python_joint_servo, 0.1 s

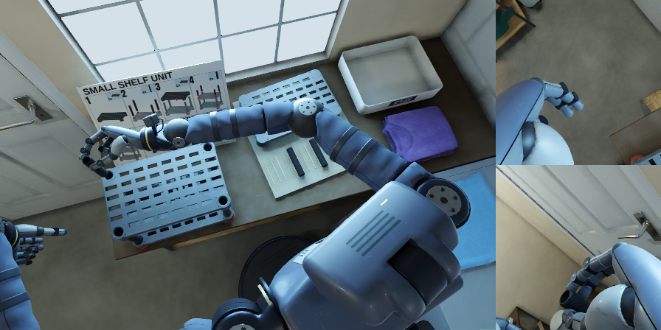R joints 82 -11 -93 56 110 -1 61, 569 357 1226, -27 96 -12, 96 27 0, 17, tips 15 31 124, 24 62 126, 6 63 125, -10 43 56, -22 42 51. L joints 101 80 -89 86 82 -101 81, 466 532 1165, -11 -46 -88, -20 -86 47, 72, tips 15 -3 124, 24 -90 125, 6 -90 125, -10 -40 66, -21 -39 60. Torso joints 808. Base. Camera 135 170 1976, 29 -17 -94, -51 -86 0
right.servo_j([1.438, -0.200, -1.616, 0.981, 1.915, -0.010, 1.058])
right.gripper.move(0.017)
right.move_thumb(0.015, 0.031, 0.124)
right.move_index(0.024, 0.062, 0.126)
right.move_middle(0.006, 0.063, 0.125)
right.move_ring(-0.010, 0.043, 0.056)
right.move_little(-0.022, 0.042, 0.051)
left.servo_j([1.756, 1.389, -1.547, 1.494, 1.432, -1.756, 1.415])
left.gripper.move(0.072)
left.move_thumb(0.015, -0.003, 0.124)
left.move_index(0.024, -0.090, 0.125)
left.move_middle(0.006, -0.090, 0.125)
left.move_ring(-0.010, -0.040, 0.066)
left.move_little(-0.021, -0.039, 0.060)
torso.move(0.808)
base.move(0.000, 0.000, 0.000)

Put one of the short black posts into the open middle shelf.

right.servo_j([1.407, -0.208, -1.597, 0.964, 1.894, -0.013, 1.039])
right.gripper.move(0.002)
right.move_thumb(0.016, 0.046, 0.120)
right.move_index(0.022, 0.053, 0.123)
right.move_middle(0.006, 0.056, 0.122)
right.move_ring(-0.011, 0.043, 0.055)
right.move_little(-0.021, 0.041, 0.052)
left.servo_j([1.756, 1.390, -1.546, 1.495, 1.433, -1.757, 1.414])
left.move_index(0.023, -0.090, 0.125)
left.move_middle(0.006, -0.091, 0.125)
